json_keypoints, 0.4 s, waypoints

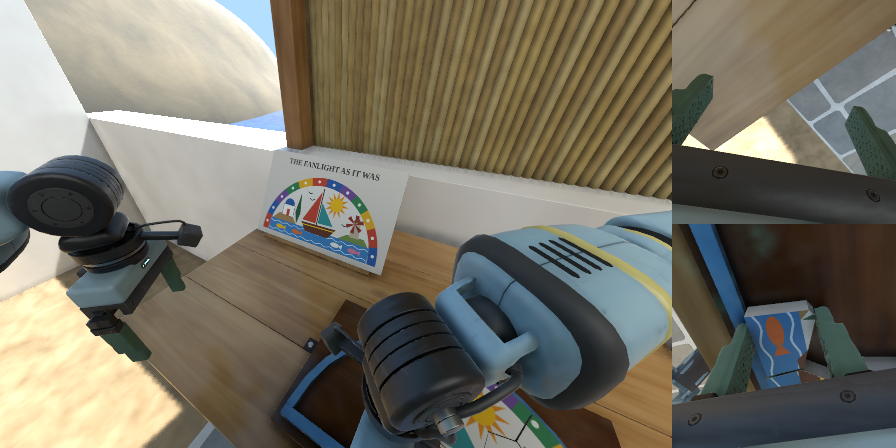R 322 -46 38, 0 0 -100, 90 -44 0, 50. L 427 298 111, 0 0 -100, -97 -22 0, 110. Base. Camera 229 6 425, 83 6 -55, 7 -100 0
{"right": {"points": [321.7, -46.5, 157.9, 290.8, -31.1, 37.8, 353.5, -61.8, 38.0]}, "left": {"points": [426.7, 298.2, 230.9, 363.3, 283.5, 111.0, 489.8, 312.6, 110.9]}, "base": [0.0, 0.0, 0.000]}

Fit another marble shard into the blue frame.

{"right": {"points": [319.7, -46.7, 157.9, 299.6, -36.6, 37.9, 340.7, -56.7, 38.0]}, "left": {"points": [427.3, 297.2, 230.9, 364.0, 282.5, 110.9, 490.5, 311.6, 110.8]}, "base": [-0.2, -0.2, 0.000]}
